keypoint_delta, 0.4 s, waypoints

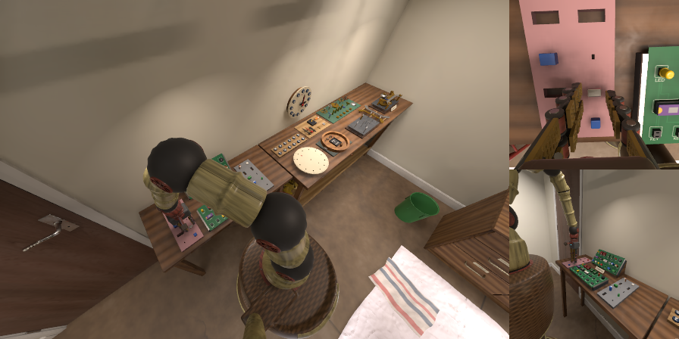R -347 902 298, 0 100 1, 78 0 63, 32. Base. Camera 959, 0 81 59, 100 0 0

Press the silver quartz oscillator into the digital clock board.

R500508500 B500500500
